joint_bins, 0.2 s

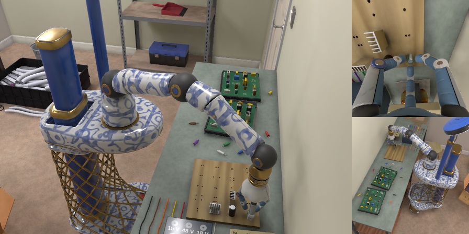R joints 23 66 -10 50 10 65 1, 620 -284 48, -1 0 -100, 84 -54 -1, 23, tips 0 -19 146, 17 10 146, -17 10 147. Torso joints 539. Base. Camera 512 -976 940, -17 78 -61, 98 22 0

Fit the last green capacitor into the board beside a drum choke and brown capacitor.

128 130 128 128 128 126 128 42 128 128 128 128 128 128 128 128 128 128 128 128 128
